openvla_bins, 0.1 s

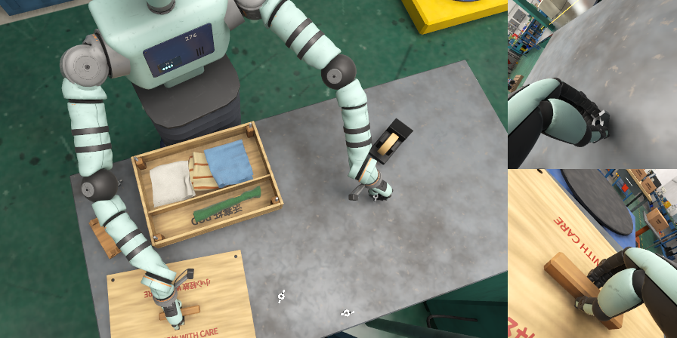R -220 427 1139, -1 31 95, 19 93 -30, 16, tips 13 26 104, 18 54 105, 4 55 105. L 402 89 1266, -1 31 95, -97 -25 7, 10, tips 13 -29 105, 17 -52 106, 3 -50 105. Base. Camera 2091, 1 -31 -95

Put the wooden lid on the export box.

128 127 126 128 128 128 4 128 128 128 128 128 128 128 128 128 128 127 126 128 128 128 0 128 128 128 128 128 128 128 128 128 128 128 128
